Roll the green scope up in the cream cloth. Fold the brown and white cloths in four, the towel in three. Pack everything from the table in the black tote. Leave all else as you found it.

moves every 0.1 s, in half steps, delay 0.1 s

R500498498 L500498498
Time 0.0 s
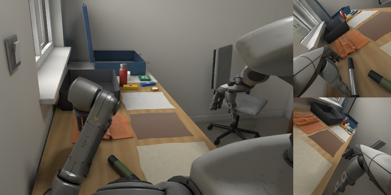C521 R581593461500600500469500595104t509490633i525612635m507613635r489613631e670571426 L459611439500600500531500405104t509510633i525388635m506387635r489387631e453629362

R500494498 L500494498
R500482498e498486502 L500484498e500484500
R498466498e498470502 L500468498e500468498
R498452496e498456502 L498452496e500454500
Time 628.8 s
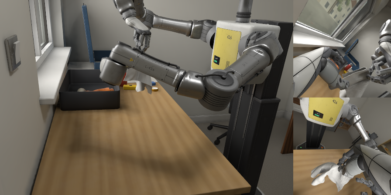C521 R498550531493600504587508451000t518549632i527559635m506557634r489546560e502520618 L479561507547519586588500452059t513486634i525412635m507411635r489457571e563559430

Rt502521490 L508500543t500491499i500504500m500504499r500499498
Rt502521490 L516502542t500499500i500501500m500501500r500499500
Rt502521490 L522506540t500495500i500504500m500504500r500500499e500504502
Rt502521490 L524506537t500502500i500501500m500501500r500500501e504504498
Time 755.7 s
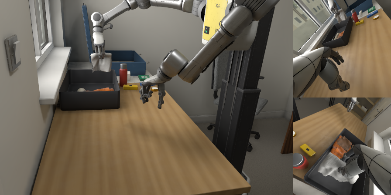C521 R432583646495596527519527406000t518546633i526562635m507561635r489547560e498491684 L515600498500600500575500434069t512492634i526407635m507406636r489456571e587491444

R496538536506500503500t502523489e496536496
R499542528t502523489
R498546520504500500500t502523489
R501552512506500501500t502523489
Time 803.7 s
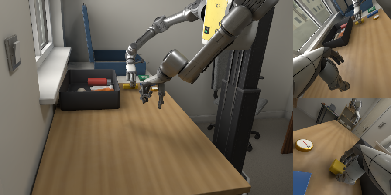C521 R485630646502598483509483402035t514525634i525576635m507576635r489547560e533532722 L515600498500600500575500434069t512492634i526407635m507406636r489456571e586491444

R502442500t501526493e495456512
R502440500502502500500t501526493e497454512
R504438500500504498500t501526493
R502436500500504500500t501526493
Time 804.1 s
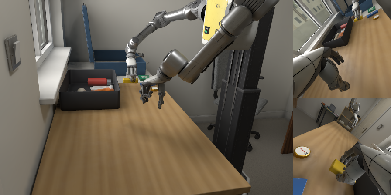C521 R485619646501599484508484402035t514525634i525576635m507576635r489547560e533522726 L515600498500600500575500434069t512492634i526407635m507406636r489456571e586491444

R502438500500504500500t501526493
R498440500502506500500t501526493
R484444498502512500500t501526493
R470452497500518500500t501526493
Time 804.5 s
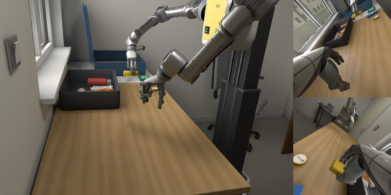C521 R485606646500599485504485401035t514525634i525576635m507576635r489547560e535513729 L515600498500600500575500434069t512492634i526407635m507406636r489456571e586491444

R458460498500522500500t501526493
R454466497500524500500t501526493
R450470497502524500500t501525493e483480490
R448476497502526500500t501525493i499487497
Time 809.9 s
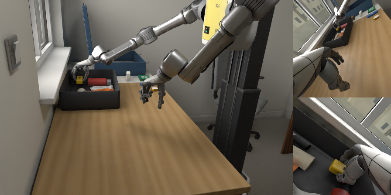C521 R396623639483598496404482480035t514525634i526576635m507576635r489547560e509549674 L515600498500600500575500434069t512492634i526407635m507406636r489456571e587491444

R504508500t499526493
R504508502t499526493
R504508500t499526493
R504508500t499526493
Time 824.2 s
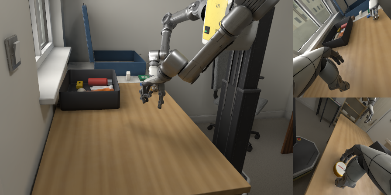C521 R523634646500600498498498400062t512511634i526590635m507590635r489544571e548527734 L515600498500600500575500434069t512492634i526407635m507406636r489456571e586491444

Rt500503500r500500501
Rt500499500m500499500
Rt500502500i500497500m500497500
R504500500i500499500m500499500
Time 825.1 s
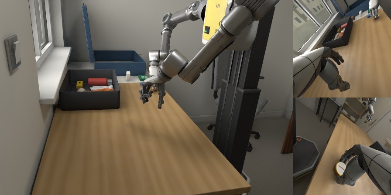C521 R524634647500600498498498400047t514520634i526582635m507583635r489544571e549527734 L515600498500600500575500434069t512492634i526407635m507406636r489456571e586491444

Rt500506499i500497499m500497499
Rt501514498i499493499m500493499r500500497
Rt502521496i499491499m500490498
R502498498t501518497m500491498r500500497
Rt501516497r500500497
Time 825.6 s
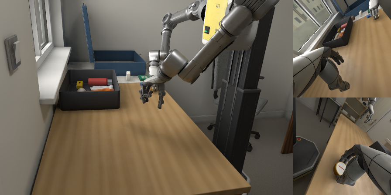C521 R524634647500600498498498400044t514521634i526581635m507582635r489544569e549527734 L515600498500600500575500434069t512492634i526407635m507406636r489456571e586491444

Rt500512498i499494499m500494499r500500497
Rt500509498i499495499m500495499r500500497
Rt500507499i499497499m500496499r500501497
Rt500510499i499495500m500495499r500501497
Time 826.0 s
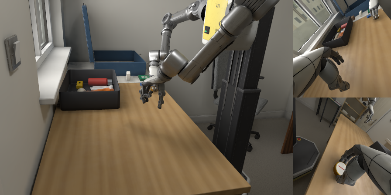C521 R524634646500600498498498400045t514521634i526580635m507582635r489544565e549527734 L515600498500600500575500434069t512492634i526407635m507406636r489456571e586491444

Rt501518497i499492499m500491498
Rt501521495i499490498m500490497r500501498
Rt501521495i499489498m500489497
Rt501521495r500501499
Rt501521495r500501499
Rt501521495
Rt501521495
Rt501521495
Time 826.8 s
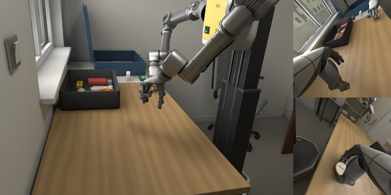C521 R524634646500600498498498400043t514521634i526580635m507582635r489546561e549527734 L515600498500600500575500434069t512492634i526407635m507406636r489456571e586491444

R502492500t501521495
R500472500t501521495
R498448500t501521495
R494428499t501521495
R482422498500504498500t501521495
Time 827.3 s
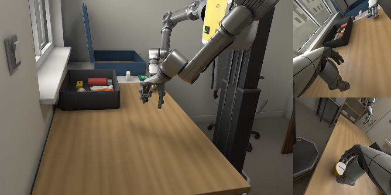C521 R523628646500600498498498400043t514522634i526580635m507582635r489546561e549523735 L515600498500600500575500434069t512492634i526407635m507406636r489456571e586491444

R460424494500508498500t501521495
R441432490500514500500t501521495
R427442489500520500500t501521495
R421450490500522500500t500521495
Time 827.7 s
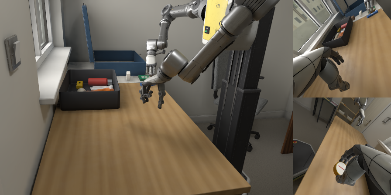C521 R515613645500600498492498400043t514522634i526580635m507582635r489546561e546512735 L515600498500600500575500434069t512492634i526407635m507406636r489456571e586491444

R417458490500524500500t500521495
R413464489500526500500t500521495
R413468487500528502500t500521495
R411472487500530502500t500521495e472516481
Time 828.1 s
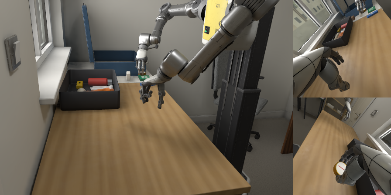C521 R498605643501600498475498403043t514522634i526580635m507582635r489546561e542510733 L515600498500600500575500434069t512492634i526407635m507406636r489456571e586491444

R411474485502534502500t500521495
R411474485500536502500t500521495
R413478485500536502500t500521495
R415482485500536502500t500521495
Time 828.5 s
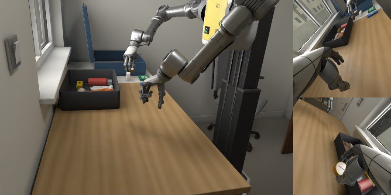C521 R479599640500600499453499412043t514522634i526580635m507582635r489546561e536514729 L515600498500600500575500434069t512492634i526407635m507406636r489456571e586491444

R417484486502536502500t500521495
R417486486502536502500t500520495
R413488483500536502500t500520495
R411494483500536502500t500521495
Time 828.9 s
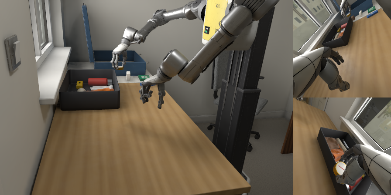C521 R461596637500600499432499426043t514521634i526580635m507582635r489546561e530521723 L515600498500600500575500434069t512492634i526407635m507406636r489456571e586491444

R409498483502536502500t500521496
R411506483502534502500t500521496
R411512483502532504500t500521496e454538433
R413522483502532502500t500521495
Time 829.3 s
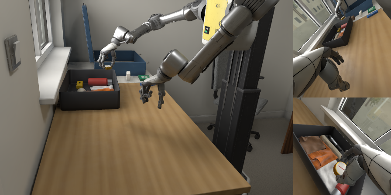C521 R442596633500600499416500446043t514521634i526580635m507582635r489546561e522530713 L515600498500600500575500434069t512492634i526407635m507406636r489456571e586491444

R413530481502530502500t500521495
R417538482502528502500t500521495
R421544484502526504500t500521495
R427552485502524504500t500521495
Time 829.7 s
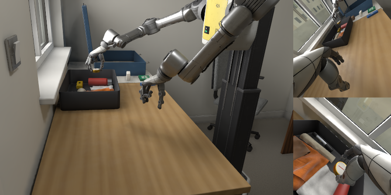C521 R424602629500600499406500465043t514521634i526580635m507582635r489546561e513537698 L515600498500600500575500434069t512492634i526407635m507406636r489456571e587491444

R437566488500518502500t500521495
R451572491502512502500t500521495
R466572495502508504500t500521495
R482562496t500521495
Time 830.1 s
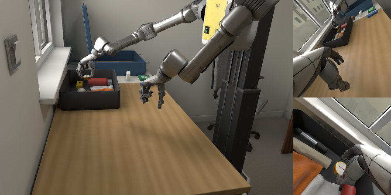C521 R410614626500600499403500478043t514521634i526580635m507582635r489546561e508544680 L515600497500600500575500434069t512492634i526407635m507406636r489456571e587491444

R492548499502502502500t500521495
R498532502t500521495
R500516502t500521495
R502504500500500502500t500521495
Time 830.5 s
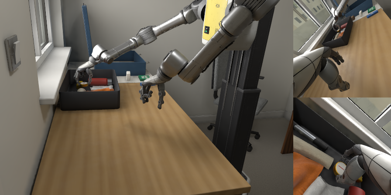C521 R407625626499600500402499480043t514521634i526580635m507582635r489546561e508549670 L515600497500600500575500434069t512492634i526407635m507406636r489456571e587491444

R504498502t499521495
R504498502t499521495
Rt499521495
Rt499521495
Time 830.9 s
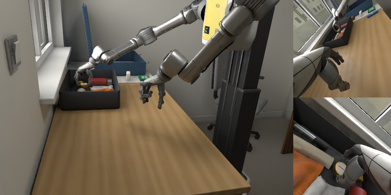C521 R406626626499600500402499480043t514521634i526580635m507582635r489546561e508550670 L515600497500600500575500434069t512492634i526407635m507406636r489456571e587491444

R504502502t499521495
R504506502t499521495
R504508500t499521495
R504508500t499521495
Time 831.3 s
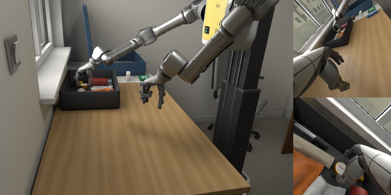C521 R407627626499600500402499480043t514521634i526580635m507582635r489546561e508550670 L515600497500600500575500434069t512492634i526407635m507406636r489456571e587491444

R504510500t499521495
R504510502t499521495
R504510500t499521495
R504510502t499521495
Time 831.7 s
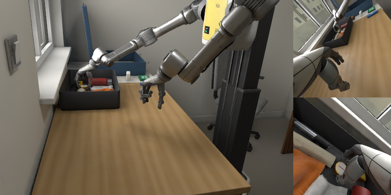C521 R407629626499600500402499480043t514521634i526580635m507582635r489546561e509551668 L515600497500600500575500434069t512492634i526407635m507406636r489456571e587491444

R504510500t499521495
R502508502t499521495
R502508502t499521495i499490498
R504508500t499521495
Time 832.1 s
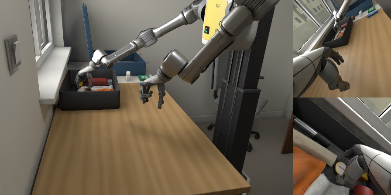C521 R406632626499600500402499480043t514521634i526580635m507582635r489546561e509552666 L515600497500600500575500434069t512492634i526407635m507406636r489456571e587491444

R504506500t499521495
R504502502t499521495
Rt499521495
Rt499521495
Rt499521495
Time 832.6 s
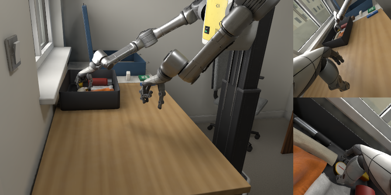C521 R407633626498600500402498480043t514521634i526580635m507582635r489546561e509553665 L515600497500600500575500434069t512492634i526407635m507406636r489456571e587491444

Rt499518497i499491499m499491498
Rt499507499i500496499m500496499
Rt500499500i500501500m501500500
Rm500501500
Rm500501500
Rt500499500i500501500m500501500
Rt500498500i500502500m500502500
Ri500502500m500502500
Rm500501500
Rt500497500i500502500m500502500
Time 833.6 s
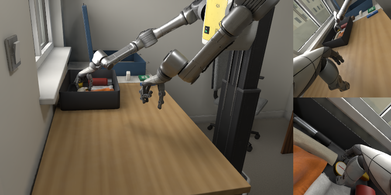C521 R407633626499600500402499480050t513518634i526583635m507585635r489546561e509553665 L515600497500600500575500434069t512492634i526407635m507406636r489456571e587491444

Rt500498500i500502500m500501500
hold
Rt500499500r500499502
Ri499501500r500498505
Rr500499506
Rr500499506
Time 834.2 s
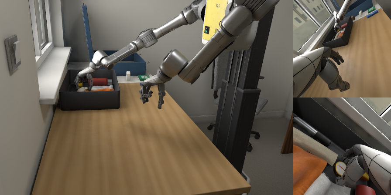C521 R407633626499600500402499480054t513516634i526586635m507586635r489545563e509553665 L515600497500600500575500434069t512492634i526407635m507406636r489456571e587491444

Rr500499505
R504496500r500499504e494494495
R504486500e494490503
R502474502
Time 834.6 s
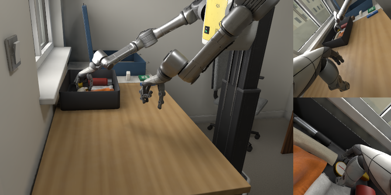C521 R407633626499600500402499480055t513515634i525586635m507586635r489544570e509552665 L515600497500600500575500434069t512492634i526407635m507406636r489456571e587491444

R504468500
R504466502
R504466500
R502466502
